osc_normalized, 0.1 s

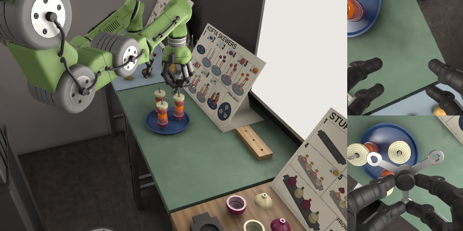R 502 108 201, 0 0 -100, 67 -74 0, 18, tips 18 -17 146, 18 18 146, -18 7 143, -18 -7 143. L 431 331 151, 0 -1 -100, -82 57 -1, 55, tips 19 35 146, 18 -35 147, -18 -35 147, -18 36 147. Base. Camera 85 -794 795, 33 73 -59, 91 -41 -1

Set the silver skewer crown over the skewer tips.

[-0.006, 0.012, -0.001, -0.002, 0.002, 0.016, 0.94, 0.000, 0.000, 0.000, 0.000, 0.000, 0.000, 0.000, 0.000, 0.000, 0.000, 0.000, 0.000, -0.024, 0.079, -0.034, 0.000, 0.000, 0.000, 0.12, 0.000, 0.000, 0.000, 0.000, 0.000, 0.000, 0.000, 0.000, 0.000, 0.000, 0.000, 0.000, 0.000, 0.000, 0.000]
